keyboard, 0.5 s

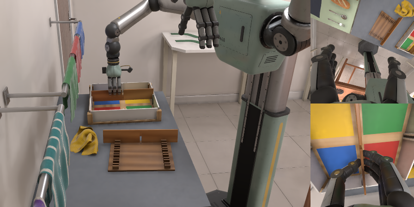R -193 707 1570, 2 100 -9, 15 -10 -98, 0, tips 0 -10 144, 23 8 146, 0 8 146, -23 8 146. L 124 249 967, 0 100 0, -45 0 89, 126, tips 0 76 145, 23 -74 147, 0 -74 147, -23 -74 147. Base. Camera 800, 1 44 90, 100 -3 0

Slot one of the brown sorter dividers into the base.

R> f11
